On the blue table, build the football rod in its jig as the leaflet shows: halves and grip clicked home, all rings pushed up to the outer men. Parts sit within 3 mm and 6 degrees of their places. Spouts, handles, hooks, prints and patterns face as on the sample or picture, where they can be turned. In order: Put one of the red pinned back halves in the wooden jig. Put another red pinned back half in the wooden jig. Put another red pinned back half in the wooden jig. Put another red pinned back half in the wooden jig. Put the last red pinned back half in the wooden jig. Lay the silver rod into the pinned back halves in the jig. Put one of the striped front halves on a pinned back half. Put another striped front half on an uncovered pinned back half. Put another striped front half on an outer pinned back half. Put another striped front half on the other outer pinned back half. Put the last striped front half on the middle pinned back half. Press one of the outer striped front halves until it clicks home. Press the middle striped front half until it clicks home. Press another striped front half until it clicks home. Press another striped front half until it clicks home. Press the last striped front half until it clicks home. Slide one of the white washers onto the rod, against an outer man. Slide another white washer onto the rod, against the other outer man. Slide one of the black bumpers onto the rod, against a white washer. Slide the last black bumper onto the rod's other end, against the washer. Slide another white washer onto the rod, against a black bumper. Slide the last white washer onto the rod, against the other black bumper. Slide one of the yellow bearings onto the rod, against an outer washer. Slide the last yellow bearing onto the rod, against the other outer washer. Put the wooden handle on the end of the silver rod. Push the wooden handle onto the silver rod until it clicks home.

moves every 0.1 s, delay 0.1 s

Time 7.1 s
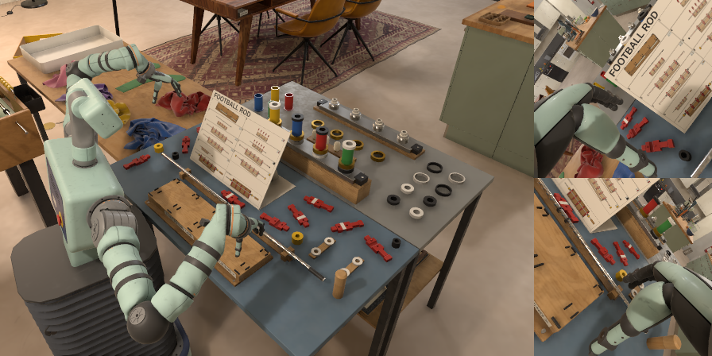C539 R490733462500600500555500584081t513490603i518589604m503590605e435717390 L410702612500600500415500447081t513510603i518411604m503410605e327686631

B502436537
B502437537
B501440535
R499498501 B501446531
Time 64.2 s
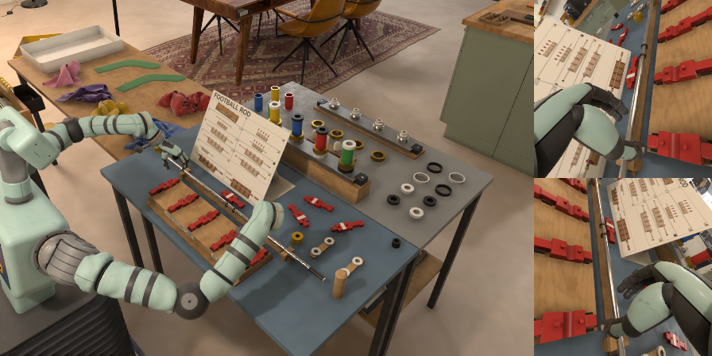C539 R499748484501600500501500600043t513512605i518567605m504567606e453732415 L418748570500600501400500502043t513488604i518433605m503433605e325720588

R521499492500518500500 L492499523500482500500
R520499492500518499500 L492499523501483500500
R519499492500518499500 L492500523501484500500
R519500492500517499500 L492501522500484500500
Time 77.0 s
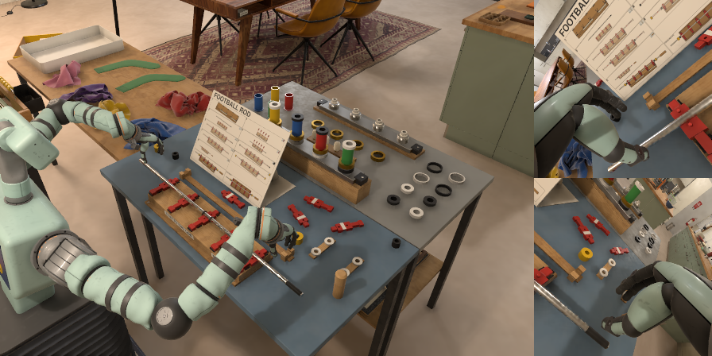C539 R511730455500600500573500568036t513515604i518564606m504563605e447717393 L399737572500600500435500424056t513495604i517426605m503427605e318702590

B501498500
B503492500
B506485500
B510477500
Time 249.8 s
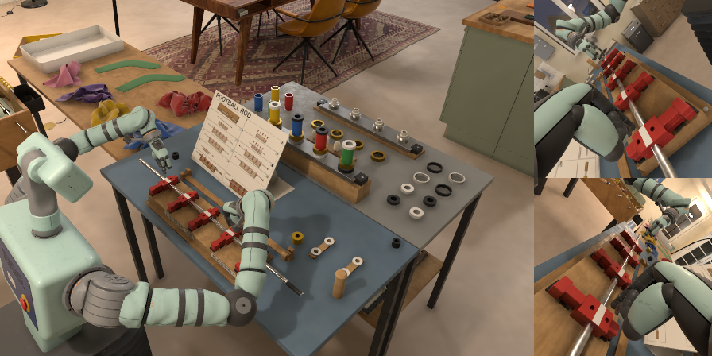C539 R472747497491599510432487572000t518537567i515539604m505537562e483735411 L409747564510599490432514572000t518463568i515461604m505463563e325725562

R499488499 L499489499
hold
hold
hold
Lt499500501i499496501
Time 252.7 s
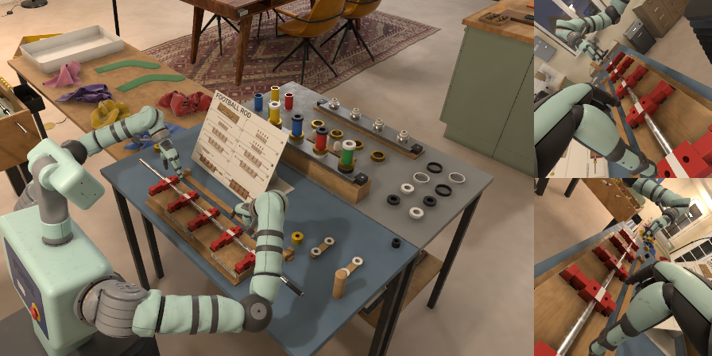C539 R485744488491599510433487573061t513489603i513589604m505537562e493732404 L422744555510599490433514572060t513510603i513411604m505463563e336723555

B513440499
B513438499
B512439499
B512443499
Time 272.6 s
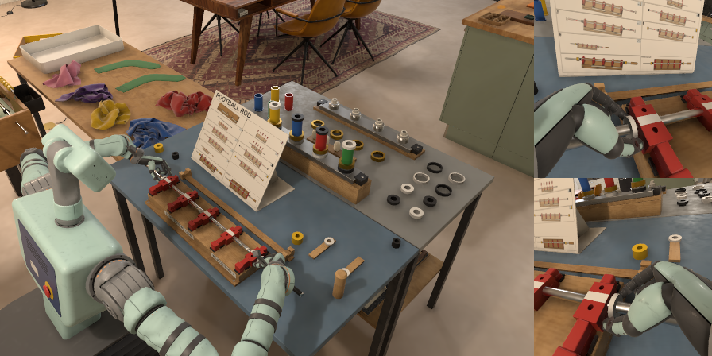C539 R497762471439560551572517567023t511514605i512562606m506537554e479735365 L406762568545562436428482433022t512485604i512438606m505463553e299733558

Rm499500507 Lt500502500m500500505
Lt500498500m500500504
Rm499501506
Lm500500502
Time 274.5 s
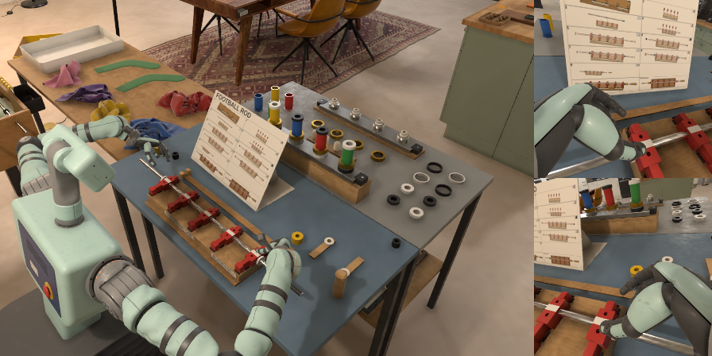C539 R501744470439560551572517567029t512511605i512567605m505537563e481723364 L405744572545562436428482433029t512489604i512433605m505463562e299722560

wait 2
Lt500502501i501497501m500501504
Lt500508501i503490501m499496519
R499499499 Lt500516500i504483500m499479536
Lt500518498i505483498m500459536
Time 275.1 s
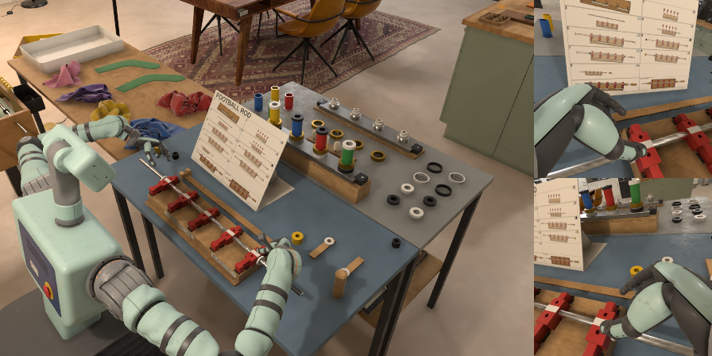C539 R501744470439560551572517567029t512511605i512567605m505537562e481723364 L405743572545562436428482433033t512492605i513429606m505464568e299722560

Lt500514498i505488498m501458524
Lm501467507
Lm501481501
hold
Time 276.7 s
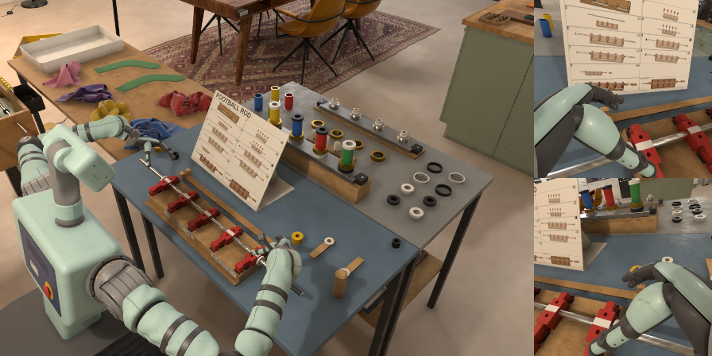C539 R501744470439560551572517567081t513490603i520589604m505590605e481724364 L405743572545562436428482433081t512510603i520411604m505410605e299722560

L501500501 B534499500
B545499500
B552499500
B555499500
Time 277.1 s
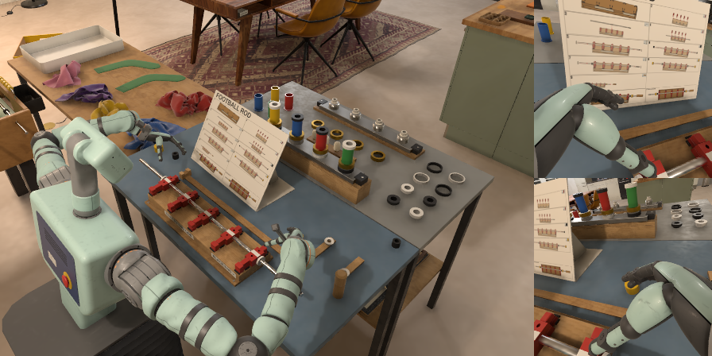C539 R513744480439560551572517567081t513490603i520589604m505590605e491724373 L417743583545562436428483433081t512511603i520411604m505410605e309722569

B552499500
B544499500
B532499501
B518499501
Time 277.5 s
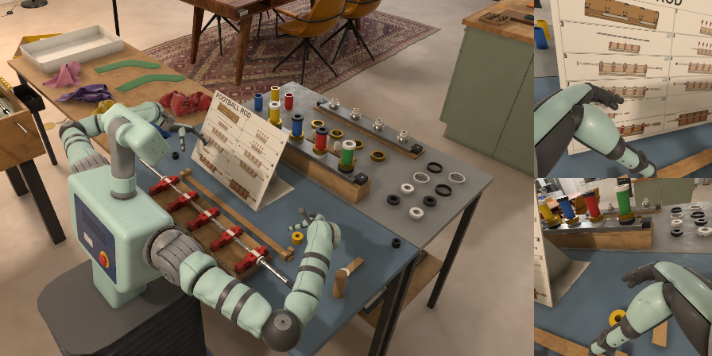C539 R529744496438560551572518567081t513490603i520589604m505590605e507723388 L434744598545562435428482433081t512511603i520411604m505410605e325722583

hold
hold
hold
hold
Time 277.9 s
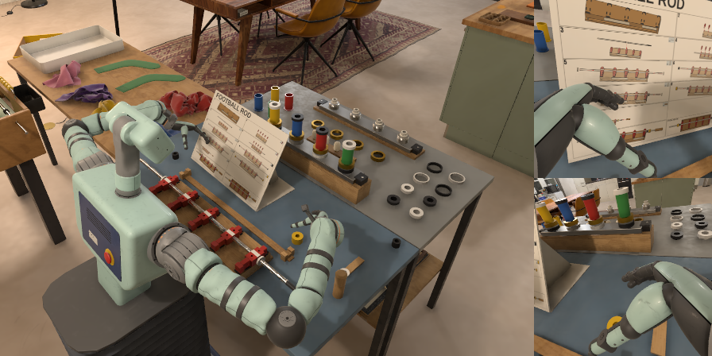C539 R530743496439560551572517567081t513490603i520589604m505590605e511723391 L434743598546562436428483432081t512511603i520411604m505410605e328721586

hold
hold
hold
hold
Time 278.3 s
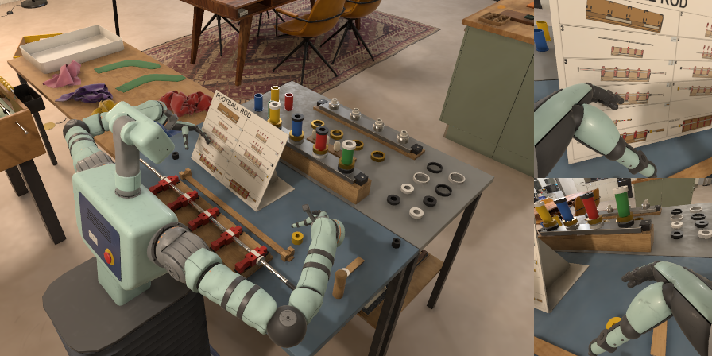C539 R531744497438560551572517567081t513490603i520589604m505590605e511724391 L435744599545562436428482433081t512511603i520411604m505410605e329722586

hold
hold
hold
hold
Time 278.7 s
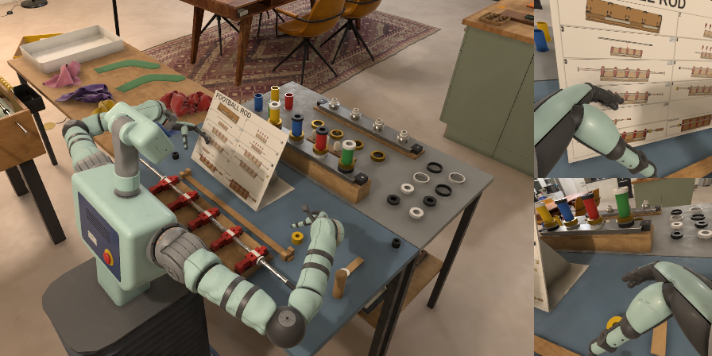C539 R531744497438560551572517567081t513490603i520589604m505590605e511724391 L435743599545562436428482432081t512511603i520411604m505410605e328722586

hold
hold
hold
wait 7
R506500499497500497500t500508501i500494501m500497500 L497500501503502500500t500492501i500503501m500504500
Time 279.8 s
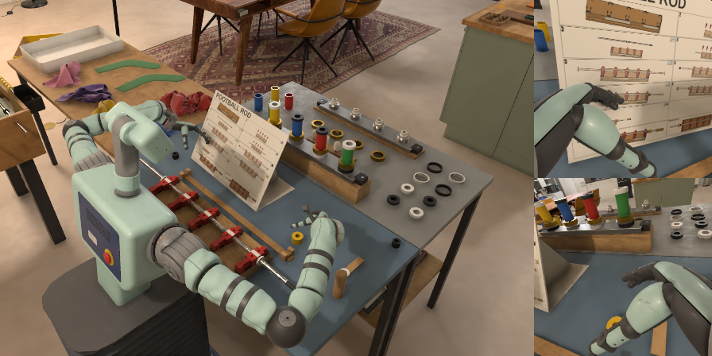C539 R531744497438560551572517567081t513490603i520589604m505590605e511724391 L435743599545562436428482432081t512511603i520411604m505410605e328722586

R514501500494500495500t500514501i500489501m500491500 L495501502507505500500t500487501i500509501m500510500
R522503501491501492500t500516501i500486501m500488500 L492503504511508500500t500485501i500512501m500513500
R528504501488501489500i500488500m500488500 L491504505513510500500t500489500i500511500m500513500
R530504501486501488500i500496500m500489500 L490504505515511500500t500495500i500509499m500505500
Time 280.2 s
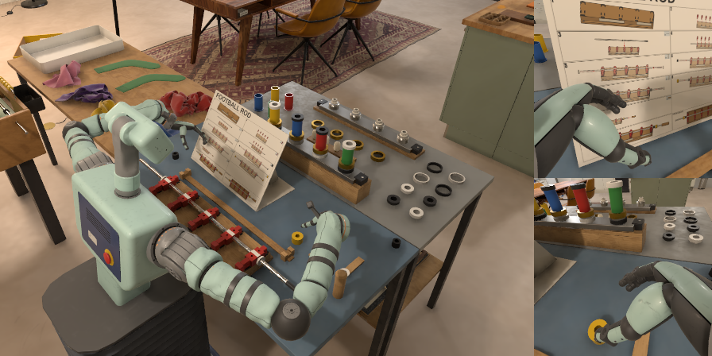C539 R539746497445571544574518565062t513503604i520576606m505580605e514721394 L432745601540569440422491438063t512497605i520422606m505421605e328723586

R530504501486501487500i500497500m500495500 L490504505515511500500t500497500i500504500m500505500
R530505501486501487500t500503500i500500499m500500499 L491503504515511500500t500497500i501500500m500501500
R530505501486501487500t500507500i500497500m500500499 L491503504516511500500t500493500i500501500m500503500
R529505502486501487500t499500500i500499500m500498500 L491503504516511500500t500499500i500502500
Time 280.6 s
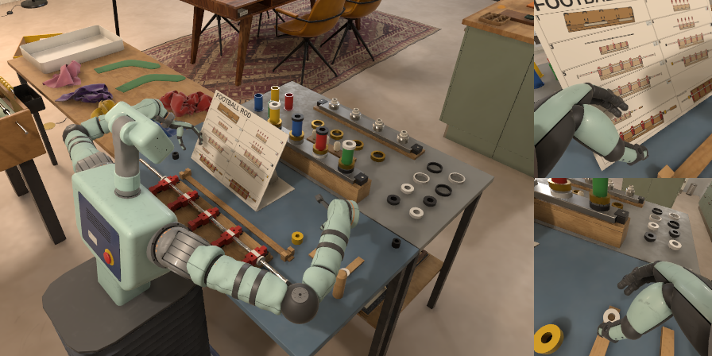C539 R553749497460587527578517560053t513508604i520572605m505574605e519719404 L428748603531582452413504451054t512493604i520426605m505427605e328726585

R528505502486501487500 L491504504515511501500t500498500
R528505502486501487500t500497500 L491504503515511501500t500503500
R528505502486501487500 L491503503515511500500
R528505502486501487500 L491503503516511500500
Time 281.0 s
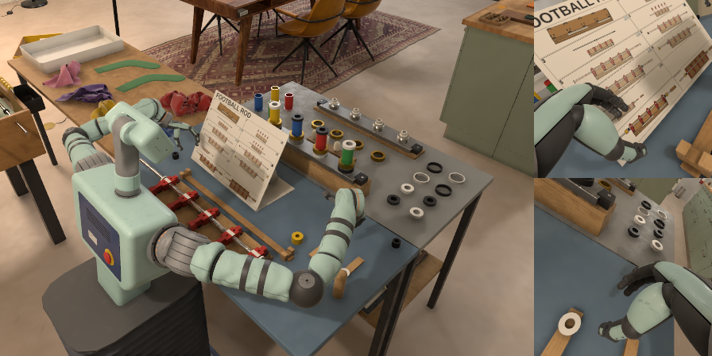C539 R567752497477597508582515556051t513508605i520571605m505571605e523720414 L424750606524592468406513468050t512491604i520429605m505428605e327729584

R528506502486501487500 L491504503516511500500
R528506502486501487500 L491504503515511500500
R529506502486501487500 L491504504515511500500
R529507502486501487500 L491504504515511500500
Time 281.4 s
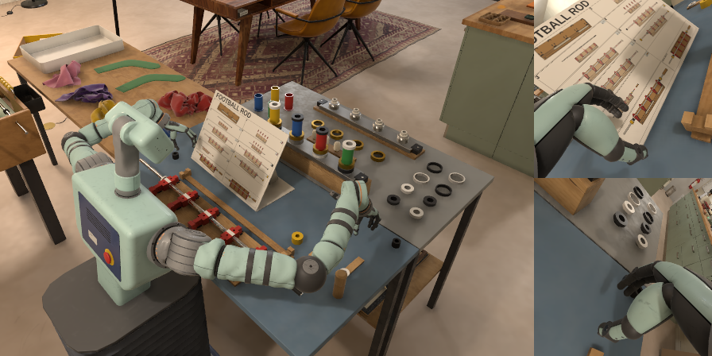C539 R580755498495599487585511552051t513508605i520571605m505571605e526721426 L421753609520597487402519488052t512492604i520429605m505428605e326732583

R529508502487501487500 L491504503515511501500
R529507502487500487500 L491504503515511501500
R530508502486500487500 L491504502515511500500
R530509502486501487500 L490504503516511500500
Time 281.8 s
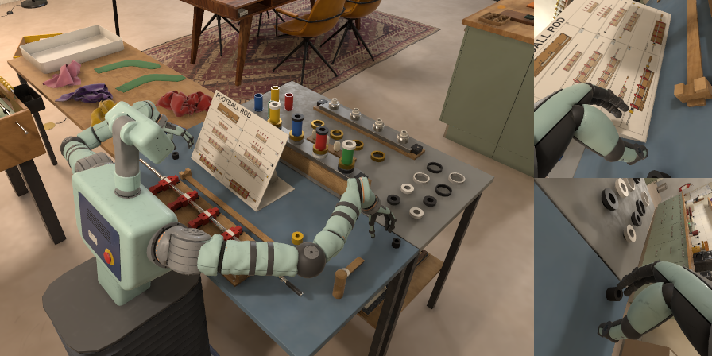C539 R594759498512593466587506549051t513508605i520571605m505571605e527722438 L417755611519598506402518509052t512492604i520429605m505428605e324736580

R527508501488501488500 L491504504515511500500
R521506501491500490500 L490505504515511500500
R514504500493499493500 L490505503516511500500
R507501499 L490505503515510501500
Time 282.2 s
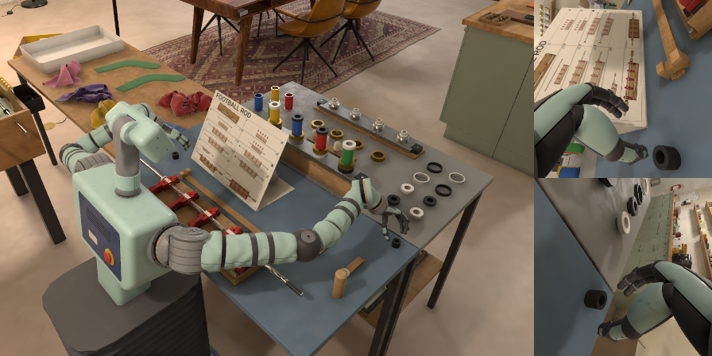C539 R606761498525583451588501547051t513508605i520571605m505571605e526723451 L413758614522594526406514530052t512492604i520429605m505428605e323741577

L490505504515510501500
R499500499500500499500 L489506504515511500500e501517491
L490505503514510500500
L492504503511507500500
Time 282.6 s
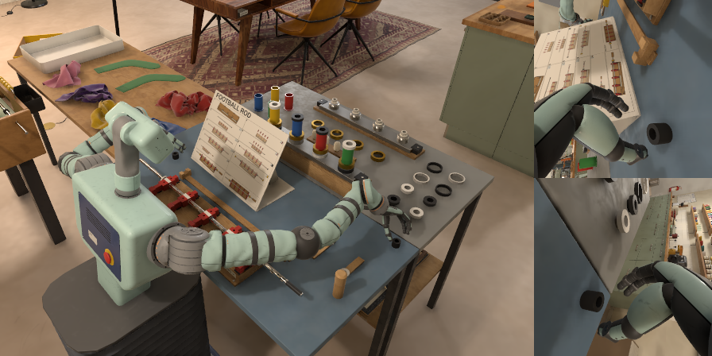C539 R607762498527582449588500548051t513508605i520571605m505571605e525723454 L409761617528586543412505547052t512492604i520429605m505428605e322748573

L494502502507505501500
L497500500
L499499499501501500500
hold
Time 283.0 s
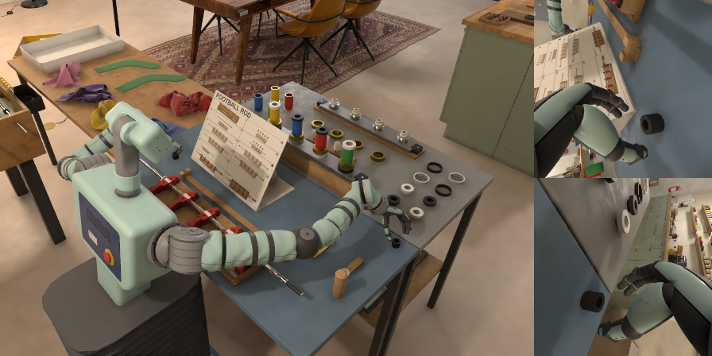C539 R607762498528582449588500548051t513508605i520571605m505571605e525723454 L407762618530582548415500553052t512492604i520429605m505428605e321751570

hold
hold
hold
R499499498
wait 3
R499506499t500505500i500495500m500495500 L500506499t500495500i500505500m500505500
R499514499501501500500 L501514499501499500500
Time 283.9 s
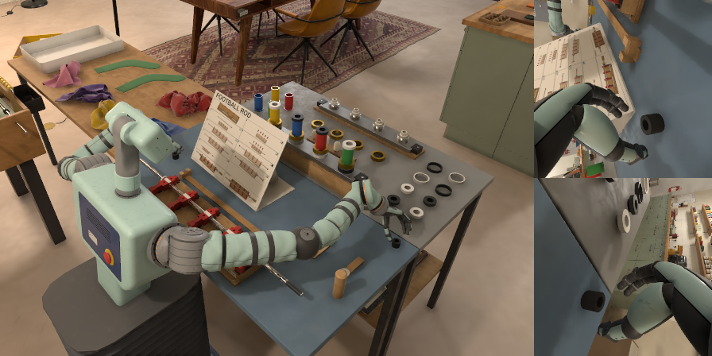C539 R607762498528582450588500548051t513508605i520571605m505571605e525723454 L407762618530582548415500553051t512492604i520429605m505428605e321751570

R499516499i500495500m500495500 L501516500i500505500m500505500
R499514499500500500500t500504500i500495500m500495500 L500513499t500496500i500505500m500505500
R499508499t500504500i500495500m500495500 L499508499t500496500i500505500m500505500
R499502499t500504500i500495500m500495500 L499503499t500496500i500505500m500505500
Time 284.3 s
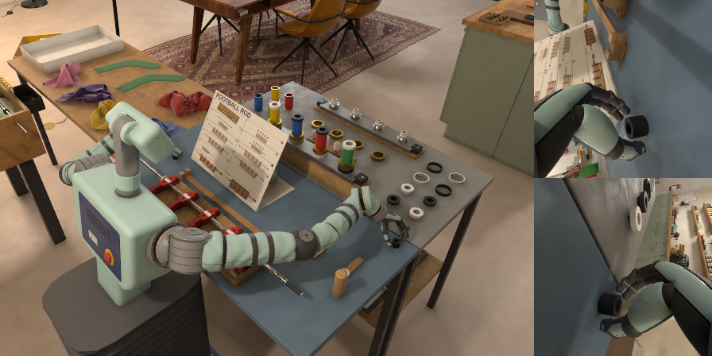C539 R608769498527582450588500547039t513513605i520565605m505565605e524726455 L407769618530582549415500552040t512487605i520435605m505435605e322755568

R499500499t500504500i500495500m500495500 Lt500496500i500505500m500505500
Rt500504500i500495500m500495500 Lt500496500i500505500m500505500
Rt500504500i500495500m500495500 Lt500496500i500505500m500505500
Rt500504500i500495500m500495500 Lt500496500i500505500m500505500
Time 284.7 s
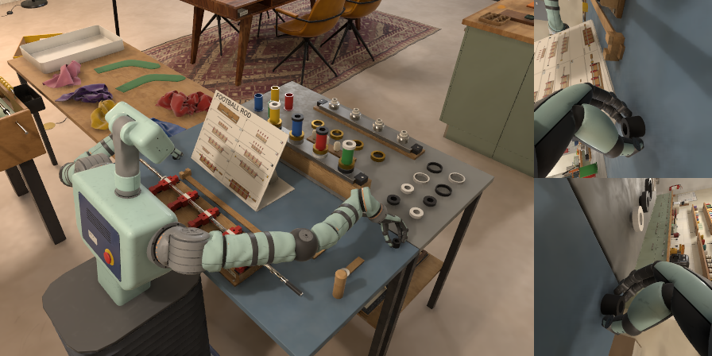C539 R608770498527582450588500547028t513518605i520559605m505558605e524727456 L407770618530582549415500552029t513483605i520441605m505441605e322756567

Rt499505500i500495500m500495500 Lt500495500i500505500m500505500
Rt499505500i500494500m500495500 Lt500495500i500505500m500505500
Rt499500500i500499500m500495500 Lt500500499i500501500m500505500
Rt501511497i499495498m500496498 Lt501493499i500504499m500502499
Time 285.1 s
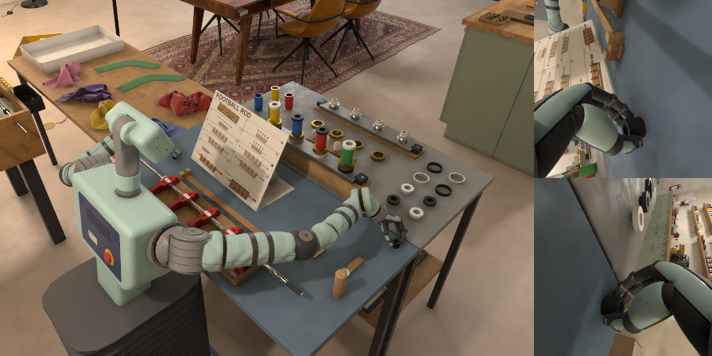C539 R608770498527582450588500547022t512520605i520554606m505554606e524727456 L407770618530582549415500552022t512480605i520445606m505446606e322756567

R498496498t503523492i498490496m500492495 L499497499t502481495i499509497m500506497
R498487498t504532487i498486494m499488493 L499488499t503471489i498513495m500510494
R498475499t503529489i498486495 L500476499t503471488i498515494m500512494
R496461498501500502500i498485495m499487494 L500463498499499500500t503471488i497516494m499514494e499480514
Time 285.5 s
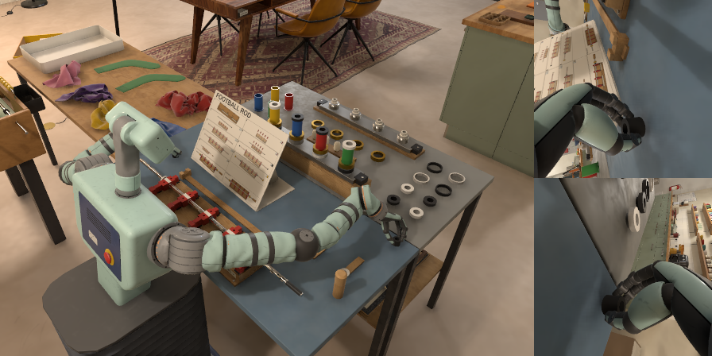C539 R607767498527582450588500547016t513524604i520553605m505553604e525726455 L407767618530582549415500552017t513476604i520447605m505447605e322754568

R493451497503500503500 L500453496498497500500t502476491i498514495m499512495
R486448495506501506500 L501449492496493500500t501483494i498511496m499510496
R479451494508502510500 L501451489494490499500t501481493i498511496
R474463493510502513500e502483483 L502461487493487499500t502478492i498512496m500510496
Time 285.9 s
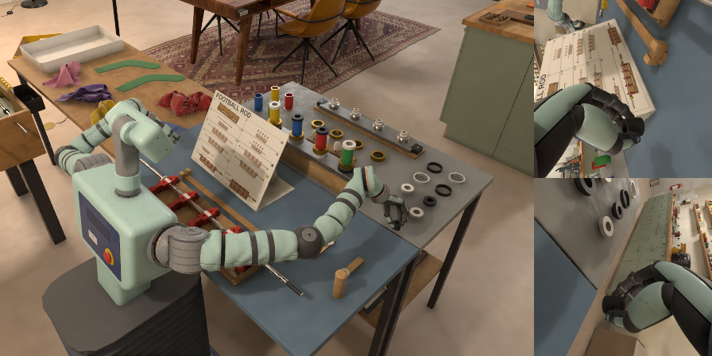C539 R603746498521587455588503547014t513525604i520552605m505551604e526718450 L408747616526584547411502545015t513475604i520448605m505448604e320742574

R471475492512501514500 L503474485491485499500t502475490i497514495m500512495
R470485492513502515500 L502485485490484499500t503474489m500513494
R471493492513502515500 L502492486491485500500m499513494
R471497492513502515500 L502496486491485500500
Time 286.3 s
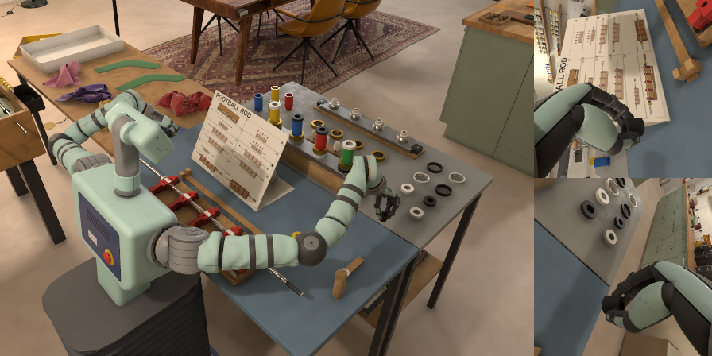C539 R590737495502596471588512546014t513525604i520552605m505551604e528713440 L408738610517590541403507523015t513475604i519448605m506448605e317730576

R471499491513502515500 L501497487490485499500
R471499489513502516500 L500498488490485499500
R471499488513502516500 L499498488490485500500
R471500486513502515500 L497498489489485500500
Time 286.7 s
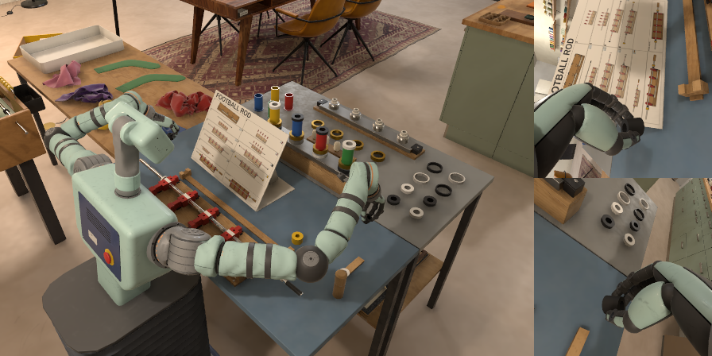C539 R577737492480598490585522548014t513525604i520552605m505551604e527714428 L409737604509595530400509499014t513475604i519448605m505449605e315723576

R472501484513502515500 L496498490488486499500
R472501482513502516500 L496498491488486499500t502478491i499513495m499511495
R471500479513502516500 L495498493488486500500t501483494i499510496m500508496
R470500475513502516500 L493498494488487500500
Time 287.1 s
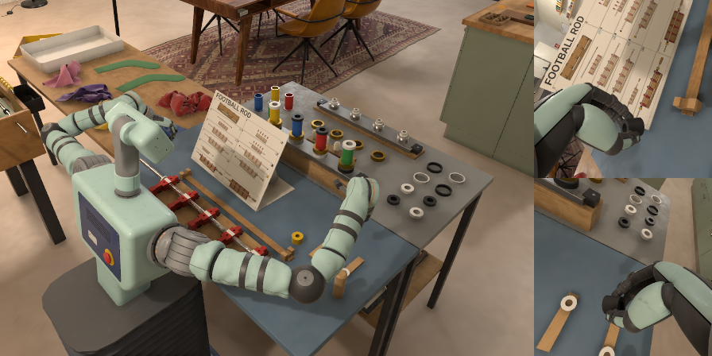C539 R564737486460591510581530551014t513525604i520552605m505551604e523714413 L407737600504599514403508476014t513475604i519448605m505448605e314718576

R471501472513502515500 L492499495488488499500
R473501469512502514500e477488460 L491499496488489499500i499510497
R475500468510501513500e475487464 L491498497489490500500e499498500
R476500466510501512500e476502467 L490499498489490500500e499499500
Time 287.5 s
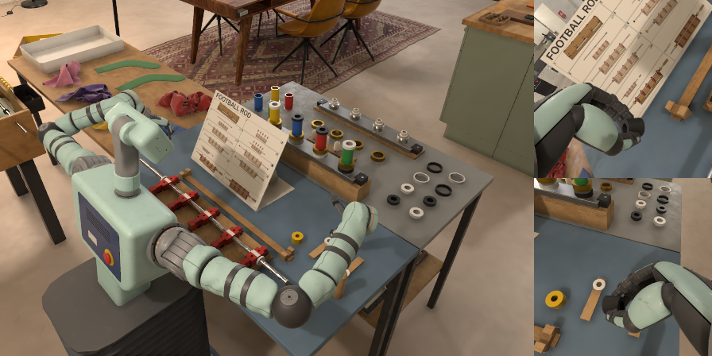C539 R551737474443578526575536555014t513525604i520552605m505551604e514709395 L404737597504600496409502458015t513476604i520448605m506448604e313717574

R476501459509501512500e475525466 L489499500488490499500
R478501450509501512500 L487499500487490498500
R481501446508501510500 L485499501486490498500
R484505447506501508500 L483500502485490498500t501480493i498511496m499510496
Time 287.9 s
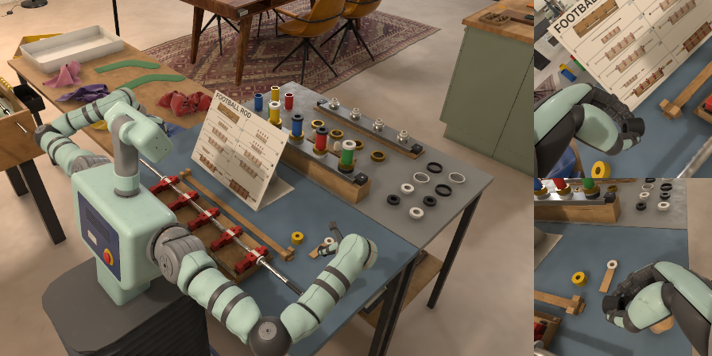C539 R541737456432563537570540559014t513525604i520552605m505551604e502717380 L399737597508597478417494445015t513476604i520448605m506448605e310717572

R486513453505501507500 L482499504484491498500
R487521462504500506500 L481500506484492497500t501478492i498512496m499511495
R489529473503500504500 L480500507484492497500t502475490i498513495m499512494
R491533483501500503500 L478500508484492497500t503474490i498514495m499513494
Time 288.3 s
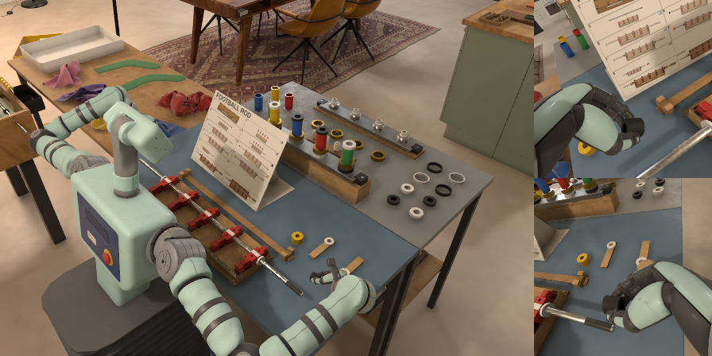C539 R535744438428554542567541562014t513525604i520552605m505551604e489728371 L392737598516588456424483437015t512475604i520448605m506448605e307720568

R493532492500500502500e489521499 L477500509485493496500
R494529497500500501500t503526489m500489496e492522502 L477501510484494496500
R496525500 L477504510484494496500
R497517500500500500500 L478507509485494496500
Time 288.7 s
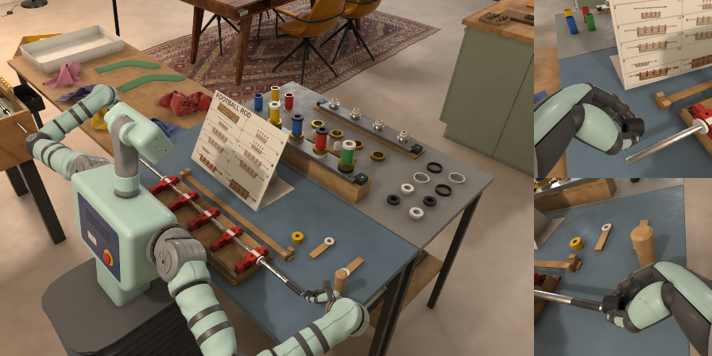C539 R532758435426552543566542562014t513525604i520552605m505552605e484737370 L382738602527574438430471435014t512475604i521449605m506448605e305721565

R498508500 L479513508486495497500
L482520506487496497500
L486528503490496497500
L491532501493497498500
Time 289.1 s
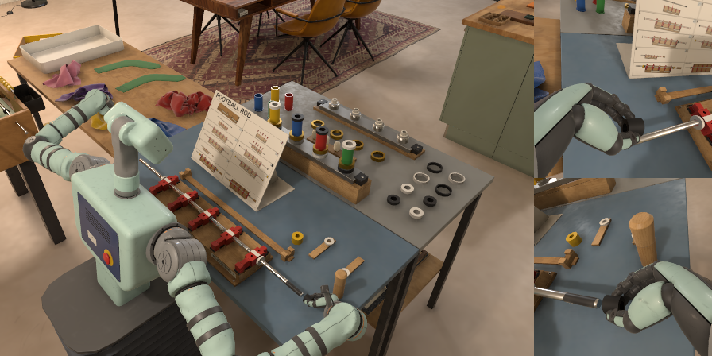C539 R532762436426552543566542562014t513525604i520552605m505552605e483740371 L374747605536556426433461437014t512475604i521449605m506448605e303725562

L496532499495498499500
L499528498
L500523497499499500500t504476490i497512495
L500516497t504478492i497511496m498511495e501513496
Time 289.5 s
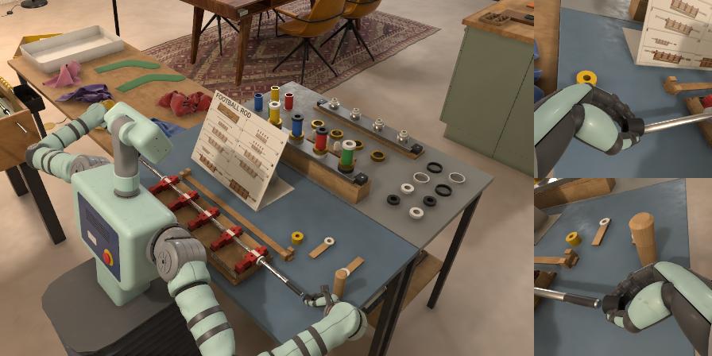C539 R532762436426552543566542562014t513525604i520552605m505552605e483740371 L373758605538552424434458438014t512475604i521449605m506448605e303730561

L500507498t503482494i498509497m499509496
hold
hold
R496499501500503500500i497486494m499488494 L499499499498498498500
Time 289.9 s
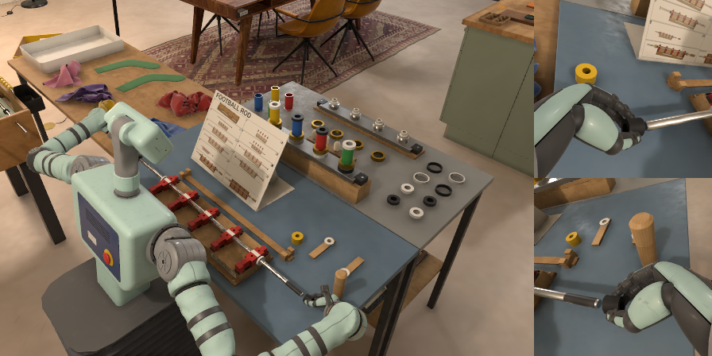C539 R532762436426552543566542562014t513525604i520552605m505552605e483740371 L373762604539552424434458438015t514476604i521448605m506448605e304733560

R492499503500505500500 L499500498495497495500
R493498503
R496498503 L498499499499499499500
R498499502
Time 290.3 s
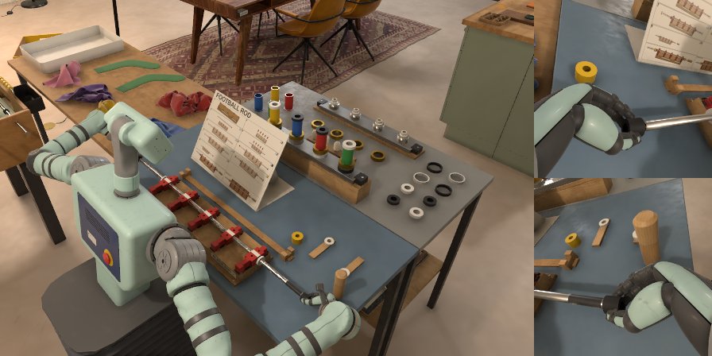C539 R529762437428552546569542559014t513525604i519552605m504551605e480741370 L373762604543547423434458438015t514476604i521448605m506448605e304735559

R497499500
R497499500 L501498499
R498500501 L501498498
R498499502 L501498498
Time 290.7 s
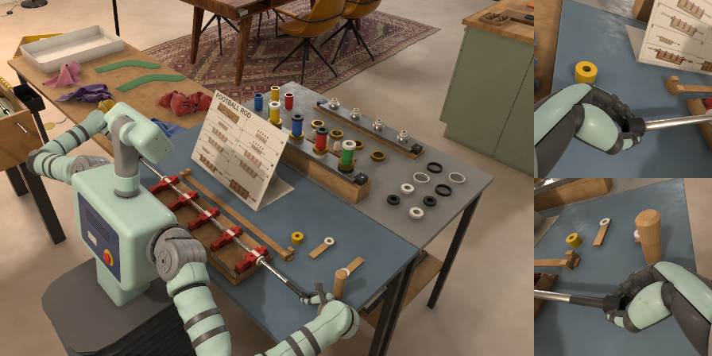C539 R529762438428552546569542559014t513525604i519552605m504551605e480741369 L374762604543547423434458437015t514476604i521448605m506448605e304735559

R497498501 L502498498
R496498502 L501498497
R496499503 L499499496
R494499504 L500499497t502478493i497511496m499510496
